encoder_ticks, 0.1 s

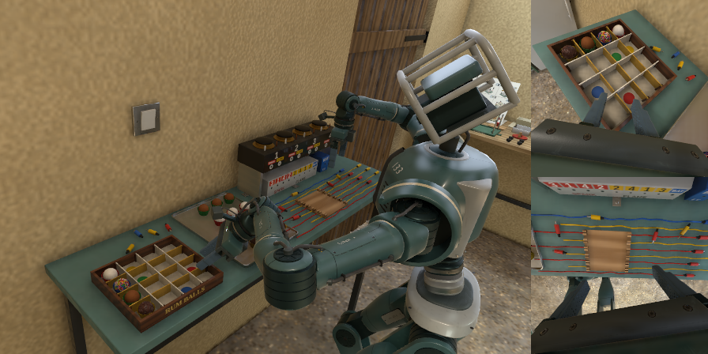R joints 96 72 -80 123 -80 103 -128, 357 -302 177, 0 -1 -100, 0 -100 1, 110. L joints 87 63 -101 122 38 -79 -85, 500 311 77, 61 28 -74, 43 -90 1, 43. Torso joints 377. Base. Camera 51 992 731, 36 -82 -45, -89 -45 10
3140,2870,1142,3447,1141,3218,590,110,3035,2764,901,3435,2483,1153,1077,43,377,0,0,2048

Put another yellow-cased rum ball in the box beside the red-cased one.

3140,2871,1142,3446,1142,3219,590,110,3038,2644,895,3464,2491,1050,1181,43,377,0,0,2048
